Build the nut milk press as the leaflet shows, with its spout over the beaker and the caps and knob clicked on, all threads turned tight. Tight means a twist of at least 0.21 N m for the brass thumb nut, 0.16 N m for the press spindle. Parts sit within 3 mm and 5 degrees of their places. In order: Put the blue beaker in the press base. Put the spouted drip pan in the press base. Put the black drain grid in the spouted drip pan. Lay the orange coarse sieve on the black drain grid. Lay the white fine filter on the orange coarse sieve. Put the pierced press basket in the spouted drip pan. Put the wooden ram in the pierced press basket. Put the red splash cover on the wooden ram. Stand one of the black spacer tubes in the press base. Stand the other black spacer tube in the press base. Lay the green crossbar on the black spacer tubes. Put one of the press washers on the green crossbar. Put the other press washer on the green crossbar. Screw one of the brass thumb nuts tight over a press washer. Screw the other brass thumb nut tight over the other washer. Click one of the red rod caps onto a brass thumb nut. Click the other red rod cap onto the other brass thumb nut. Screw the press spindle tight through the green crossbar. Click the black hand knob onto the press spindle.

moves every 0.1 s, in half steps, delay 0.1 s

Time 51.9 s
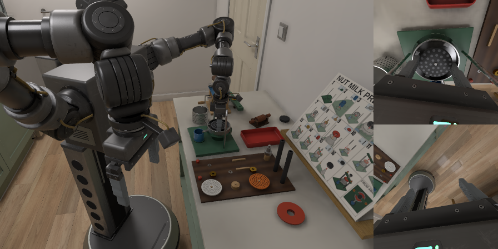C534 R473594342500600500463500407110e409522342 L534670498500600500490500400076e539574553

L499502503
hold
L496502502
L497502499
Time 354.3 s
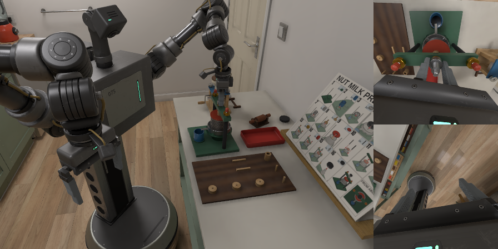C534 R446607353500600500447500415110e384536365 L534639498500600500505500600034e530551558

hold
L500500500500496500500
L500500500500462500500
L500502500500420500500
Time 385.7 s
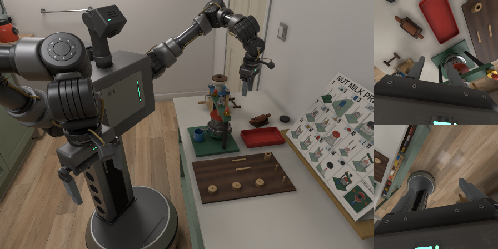C534 R446607352500600500447500415110e384536365 L567635513500600500457500410053e533559564

L535526517500400500500e507508492
L538528515502400499503e514518493
L544532517502400499500e520530495
L550536520500400500500e522534494
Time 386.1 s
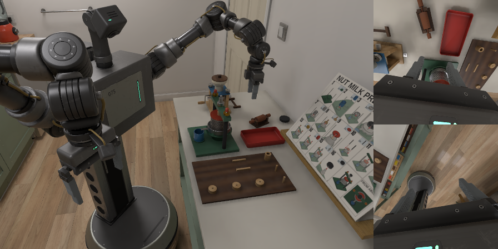C534 R446607352500600500447500415110e384536365 L574639516500600500515500401056e535560563

L551538522500400500500e522536494
L551538522500400500503e521534492
L548538521500400500500
L550538520502400499500
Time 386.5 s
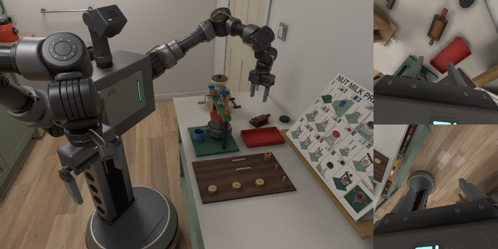C534 R447607353500600500447500415110e384536364 L583646520499600500573500432059e539567561

L551536522502400499500
L551538522502400499503
L551538522500400500500
L550538520500400500500
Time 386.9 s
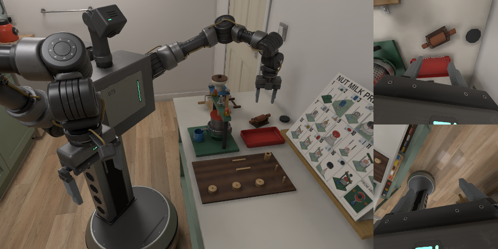C534 R446607352500600500447500415110e384536364 L593654524499600500600501493062e543575558

L550536520500400500500
L549536518501402497504
L549534518497406495500e513536480
L549534518493410490500e509536500
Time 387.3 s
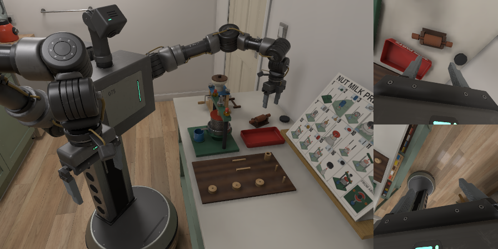C534 R447607353500600500447500415110e384536364 L602661529499600500583501556066e547583552

L546530518489416483500e503532530
L546528518487422477500e497530553
L549528518489430472500e492530562
L552530519489440468504e491528560
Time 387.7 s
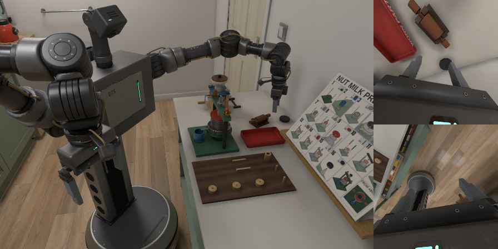C534 R447607352500600500447500415110e384536365 L612667532510599496538500592066e548590556

L558534519491464462500e489532561
L563536520493484459506
L554532520495498462500
L543524515495500471500
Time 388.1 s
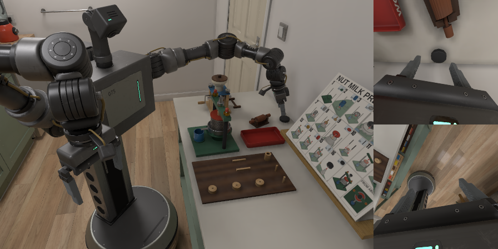C534 R446607352500600500447500415110e384536364 L623674536534594496511500599072e546596566

L524512508497502484500
hold
L499498498501502497500
hold
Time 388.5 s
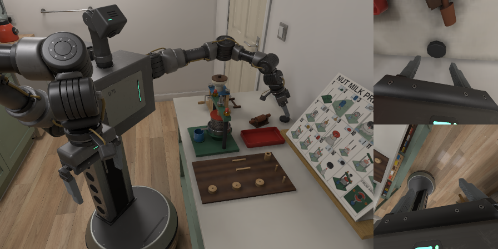C534 R447607353500600500447500415110e384536364 L629677538546589494511501599072e545600571

hold
hold
L502518499500478500500
L502532499500460500500
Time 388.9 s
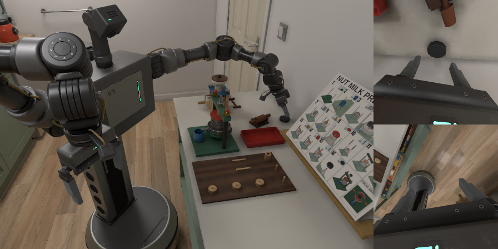C534 R446607353500600500447500415110e384536364 L628677538546588494511500599072e545600572

L501544497500460500500
L501542497500474500500
L500538500
L500530500
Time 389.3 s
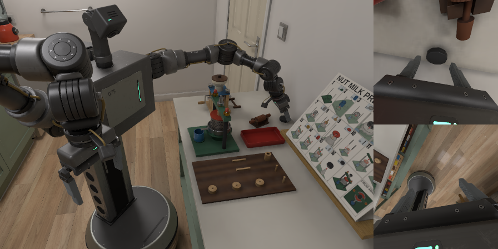C534 R447607352500600500447500415110e384536364 L629684538546588505489500599072e547604566

L498518501
L500508500499500498460
L500500500500500500460
L500498500500500500460
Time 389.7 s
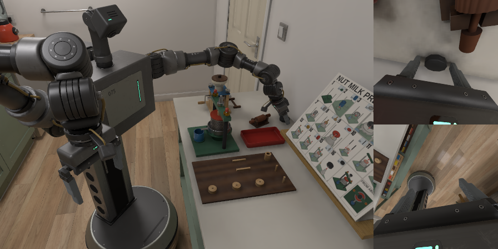C534 R447607353500600500447500415110e384536364 L629688538546588505487501599072e547606565

L500498500500500500460
L498500501500500500490
L500500500500500500490
L500500500502500499490
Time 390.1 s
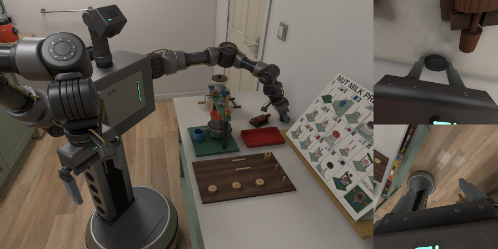C534 R447607353500600500447500415110e384536364 L629688538546588505487501599053e547606565

hold
L498500501500500500500
hold
hold
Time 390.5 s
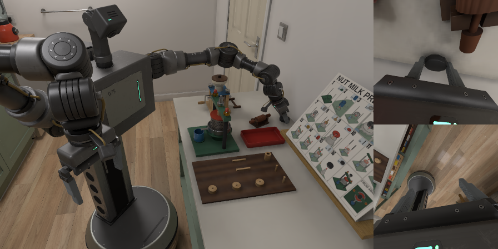C534 R446607352500600500447500415110e384536364 L629688538547588506487500599053e547606565

hold
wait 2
L496474497
L487450495501500502500e498466505
L465436488498500514500
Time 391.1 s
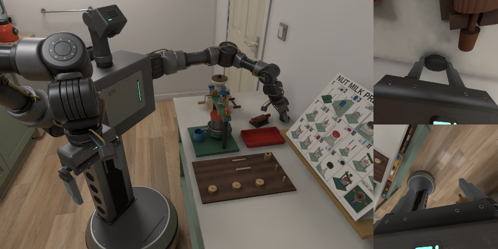C534 R447607353500600500447500415110e384536365 L628684537546588506487500599053e547604566

L441442480498500528500
L421442469496500538500
L410440466496506542500e500448478
L411442468498528541500e498444481
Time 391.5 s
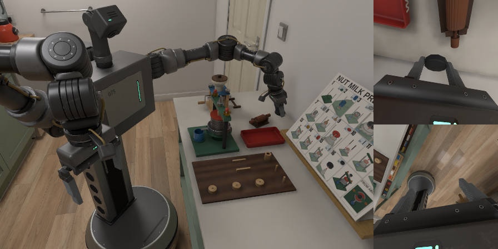C534 R446607353500600500447500415110e384536365 L617674533531595504488500599053e547597565

L416446469501550539500e494440478
L422448471504564536500e494440470
L424446472506570530500e492430464
L419442470507578519500e485434487
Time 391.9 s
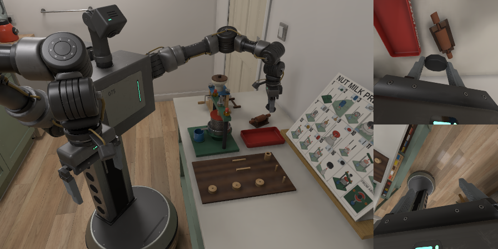C534 R446607353500600500447500415110e384536365 L601664528507600499520500598053e546586561

L411434468504588509500e476434514
L408430467502594504500e467432525
L409430468499594503500e466432521
L413434467501594502500e468442516
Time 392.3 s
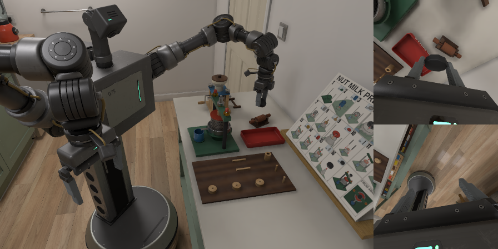C534 R446607353500600500447500415110e384536364 L585651521501600500571499571053e541573562

L420440468500596500500e470452517
L435452471496594500500e475466521
L449462478487588500500e477480531
L460472482479580502500
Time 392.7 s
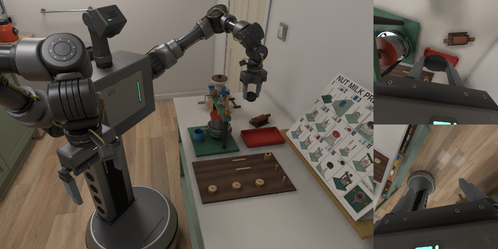C534 R446607352500600500447500415110e384536365 L570640515501600496600500510053e534563567

L464474482472572502500
L456470477470556506500
L442464472470542508500
L423454464473524509500
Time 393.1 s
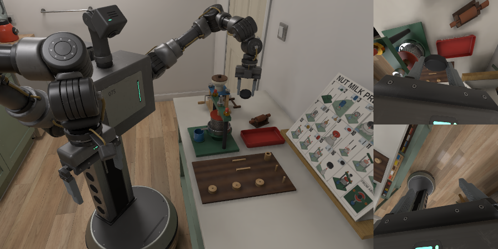C534 R447607353500600500447500415110e384536365 L563635511495598481596500473053e532564575

L407450459476510510500
L396450455476502510500
L397458457477500511500
L414470464478498510500
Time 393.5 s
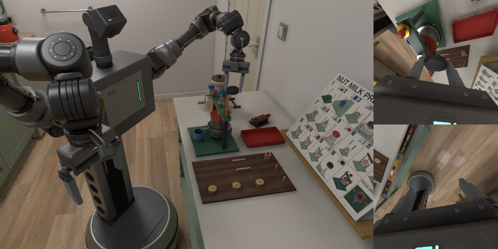C534 R446607352500600500447500415110e384536365 L545626503488593465594499465053e528567584

L435480471482498509500
L463490483
L485496492495500503500
hold
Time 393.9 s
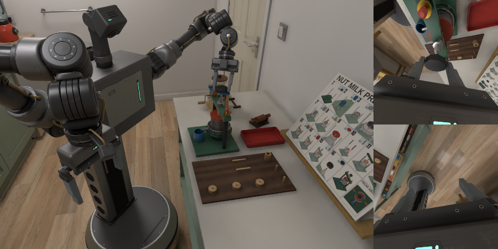C534 R446607353500600500447500415110e384536365 L534622498485588456594499466053e527571589

hold
L500500500
L500502500
L499506498
L501510497
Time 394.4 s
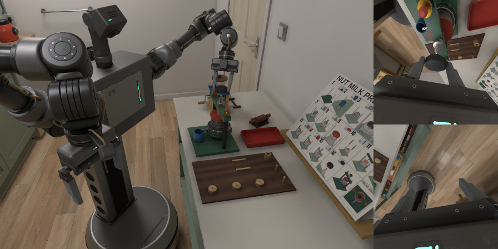C534 R446607353500600500447500415110e384536365 L534622498484588456594499466053e527571589

L501512497
L501514497501500502500
L499514498
L501512497
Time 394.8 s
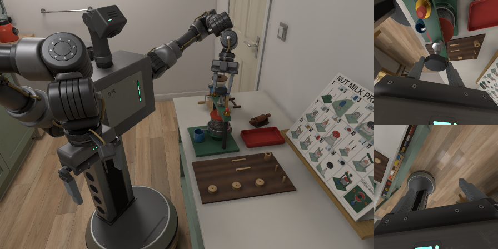C534 R446607353500600500447500415110e384536365 L534625497484588456594500466053e527572589

L499510498
L500510500
L500508500
L500510500
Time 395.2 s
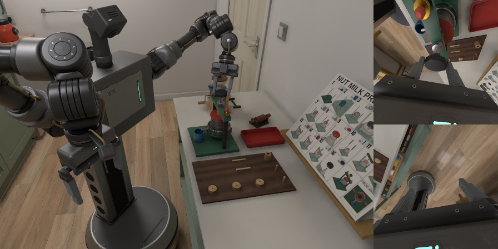C534 R446607352500600500447500415110e384536365 L534627497484588456594500466053e528573589

L500516500
L500520500
L502500499
hold
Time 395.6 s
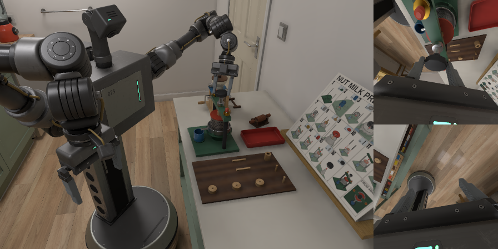C534 R446607353500600500447500415110e384536364 L534627497484588455594500466053e528573589

hold
hold
L498500501
hold
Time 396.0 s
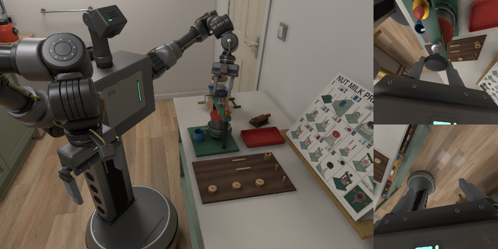C534 R447607353500600500447500415110e384536365 L534627497484588456594500466053e528573588

hold
hold
L499498503
L498498505
L496498506
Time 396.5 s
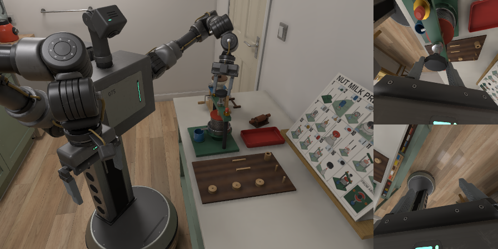C534 R446607352500600500447500415110e384536365 L534627497484588456594500466053e528573588

hold
L499502503
L500504500
L500508500
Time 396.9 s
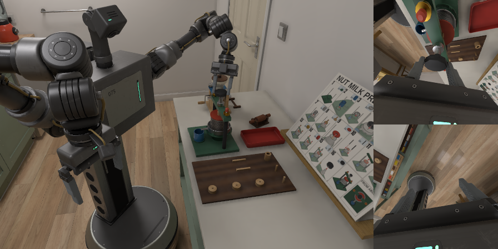C534 R446607353500600500447500415110e384536365 L533627498484588456594500466053e528574589

L500512500
L500516500500500500500
L498516501
L498510501
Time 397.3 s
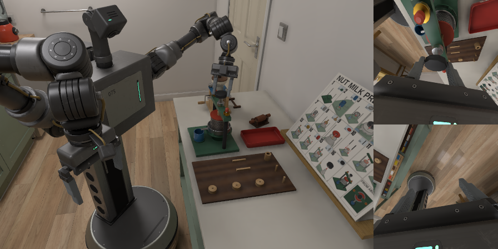C534 R447607353500600500447500415110e384536365 L534629498484588456594500466053e528575589

hold
hold
L497508499
L497514499
L498520501
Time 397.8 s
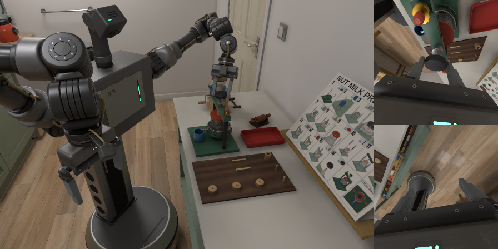C534 R446607353500600500447500415110e384536365 L534629498484588455594500466053e528575590

L498526501
L498530501
L498532501
L498532501
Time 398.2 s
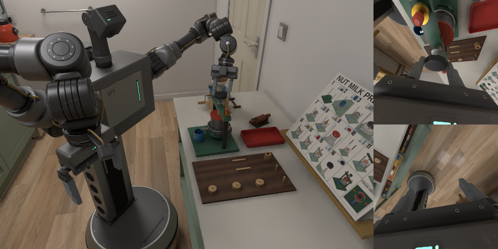C534 R446607353500600500447500415110e384536364 L534630498485588454594499466053e528576590

hold
hold
hold
L498512501
L498500501
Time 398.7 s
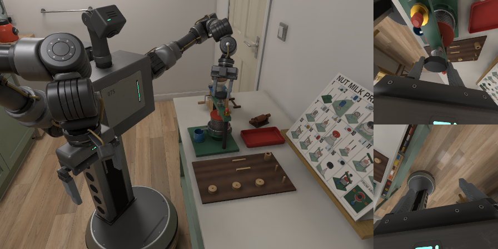C534 R446607353500600500447500415110e384536364 L534631497485587454594498466053e528577591

L498498501
hold
hold
hold
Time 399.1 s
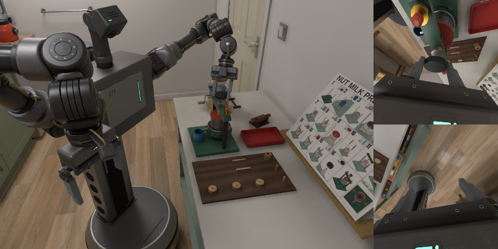C534 R447607353500600500447500415110e384536365 L534631497485588455594499466053e528576590

hold
L498498501501500502511
hold
hold
hold
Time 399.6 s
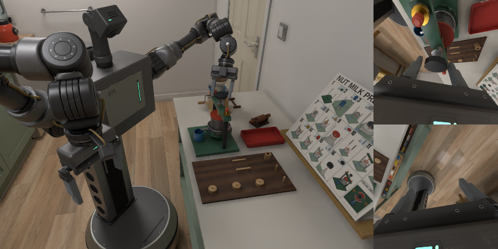C534 R446607353500600500447500415110e384536365 L534630498484588455594499466064e528576590

hold
hold
hold
L498480501
L501458502
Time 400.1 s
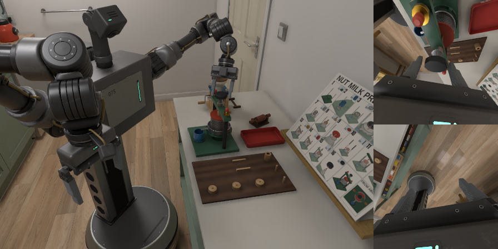C534 R447607353500600500447500415110e384536365 L534630498484588456594500466064e529576590

L516440506e487466495
L535438512500500500504
L561440521
L578446529502500499515
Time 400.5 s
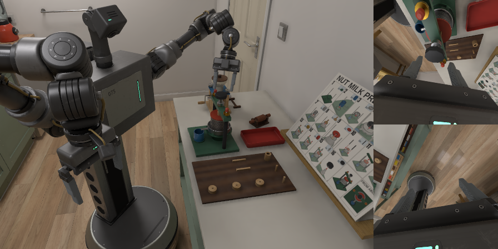C534 R446607353500600500447500415110e384536365 L537621499484588455594500466064e527571589

L589452532
L586454530502500499507e491450469
L569462524e490450469
L552470519e491460473
